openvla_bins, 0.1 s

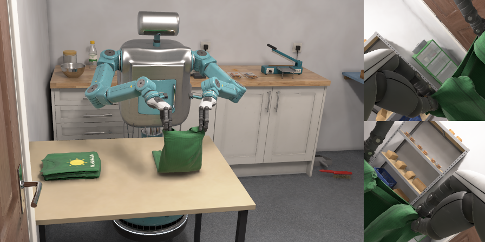R -56 31 1677, 18 98 -4, 46 -12 -88, 0, tips 14 37 125, 22 49 125, 3 46 125. L 84 28 1707, -10 99 -10, 8 11 99, 0, tips 15 -37 125, 21 -50 126, 3 -46 125. Base. Camera 856, 5 -94 -35

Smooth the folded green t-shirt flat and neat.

126 125 136 130 126 128 0 128 128 128 128 128 128 128 128 128 126 125 135 130 128 128 0 128 128 128 128 128 128 128 128 128 128 128 128
